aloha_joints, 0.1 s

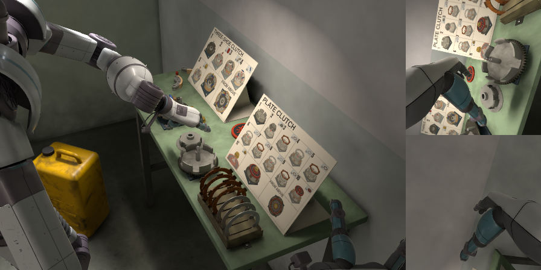R joints 22 34 32 95 79 -52 62, 700 -599 1231, 66 74 11, 74 -62 -24, 119, tips 21 -14 152, 30 130 154, 6 130 155. L joints 51 46 -72 130 4 -97 38, 532 170 944, 20 54 -82, -94 35 1, 85, tips 21 14 152, 21 -129 153, 8 -54 97. Torso joints 560. Camera 264 -1004 1827, 21 77 -61, 96 -26 0
[0.883, 0.797, -1.250, 2.270, 0.076, -1.695, 0.664, 0.72, 0.021, 0.014, 0.152, 0.021, -0.129, 0.153, 0.008, -0.054, 0.097, 0.379, 0.596, 0.550, 1.655, 1.373, -0.913, 1.081, 1.00, 0.021, -0.014, 0.152, 0.030, 0.130, 0.154, 0.006, 0.130, 0.155, 0.560]

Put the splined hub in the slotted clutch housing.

[0.883, 0.797, -1.250, 2.270, 0.076, -1.695, 0.664, 0.72, 0.021, 0.013, 0.152, 0.022, -0.130, 0.153, 0.009, -0.055, 0.092, 0.379, 0.596, 0.550, 1.655, 1.373, -0.913, 1.082, 1.00, 0.021, -0.014, 0.152, 0.030, 0.130, 0.154, 0.006, 0.130, 0.155, 0.560]
